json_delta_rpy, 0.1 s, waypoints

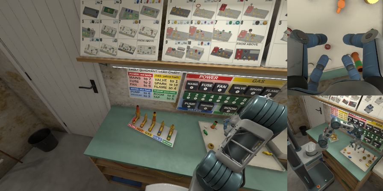R 533 -333 99, -1 1 -100, 88 47 0, 52, tips 0 -36 157, 35 0 157, 0 36 157, -35 0 157. Base. Camera 25 179 735, 78 15 -61, 19 -98 0

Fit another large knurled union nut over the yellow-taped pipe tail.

{"arm": {"position": {"x": 4.2, "y": -74.6, "z": -12.8}, "rotation": {"roll": -0.4, "pitch": -0.2, "yaw": 0.4}, "grip": 0.32, "thumb": {"thumb_x": 0.0, "thumb_y": 0.6, "thumb_z": -0.6}, "index": {"index_x": 0.1, "index_y": 0.0, "index_z": -0.1}, "middle": {"middle_x": 0.0, "middle_y": 0.1, "middle_z": -0.1}, "ring": {"ring_x": 0.1, "ring_y": 0.0, "ring_z": -0.1}}, "base": {"forward": -0.1, "left": 0.0, "turn_left": 0.0}}
